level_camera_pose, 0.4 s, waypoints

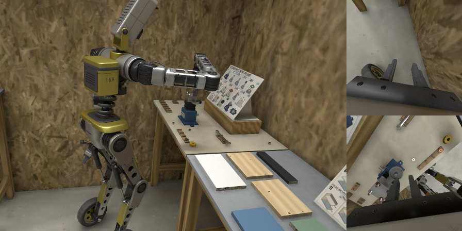R 180 426 1482, 1 100 1, -29 1 -96, 25. L -513 1028 1587, -44 89 13, 21 -4 98, 40. Base. Camera 1448, 4 36 93, 99 -11 0
R545607620501600501471501404025 L372757647456589513521496598040 B500500500

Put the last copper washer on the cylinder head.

R540629593500600500501500400025
